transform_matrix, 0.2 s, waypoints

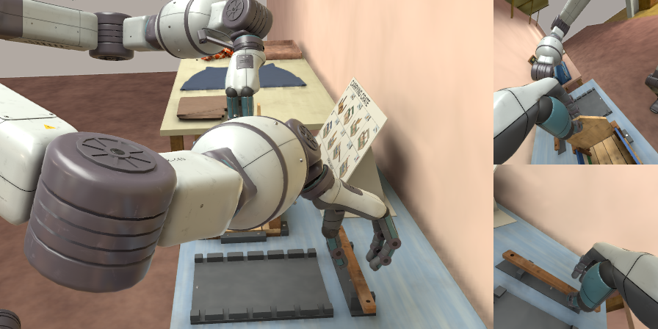R 790 -283 81, 5 -2 -100, 97 -25 6, 34, tips 22 31 153, 30 85 155, 5 85 154. L 661 -4 240, -4 -5 -100, 27 96 -6, 1, tips 22 -46 153, 31 -67 155, 6 -68 154. Base. Camera 353 -1053 623, 27 88 -38, 95 -30 -3
right matrix: 0.255 0.965 0.055 0.790 0.967 -0.254 -0.020 -0.283 -0.005 0.058 -0.998 0.081; gripper: 0.034; thumb: 0.022 0.031 0.153; index: 0.030 0.085 0.155; middle: 0.005 0.085 0.154
left matrix: -0.962 0.272 -0.036 0.661 0.274 0.960 -0.052 -0.004 0.020 -0.060 -0.998 0.240; gripper: 0.001; thumb: 0.022 -0.046 0.153; index: 0.031 -0.067 0.155; middle: 0.006 -0.068 0.154
base: 0.000 0.000 0.000

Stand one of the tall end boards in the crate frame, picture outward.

right matrix: 0.255 0.965 0.054 0.790 0.967 -0.254 -0.020 -0.283 -0.006 0.057 -0.998 0.081; index: 0.030 0.084 0.155
left matrix: -0.962 0.272 -0.035 0.662 0.273 0.961 -0.052 -0.003 0.020 -0.060 -0.998 0.211; gripper: 0.000; thumb: 0.025 -0.061 0.148; index: 0.030 -0.057 0.151; middle: 0.006 -0.062 0.152
